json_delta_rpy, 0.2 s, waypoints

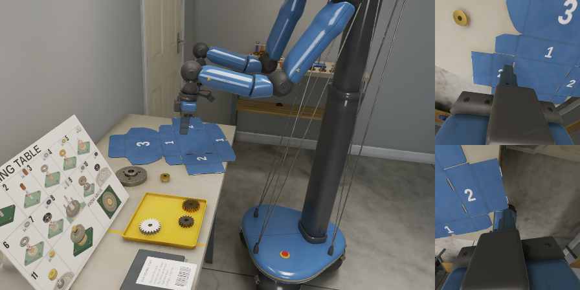R 510 -230 105, 7 0 -100, 4 -100 0, 0. L 599 176 119, 10 1 -99, 5 -100 0, 0. Base. Camera 700 1349 666, -17 -87 -45, -98 16 6

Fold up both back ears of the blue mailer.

{"right": {"position": {"x": 44.0, "y": 23.9, "z": -4.4}, "rotation": {"roll": 0.2, "pitch": -1.4, "yaw": 0.5}, "grip": 0.01}, "left": {"position": {"x": 13.0, "y": 39.3, "z": -17.4}, "rotation": {"roll": 0.2, "pitch": -1.4, "yaw": 0.5}}}
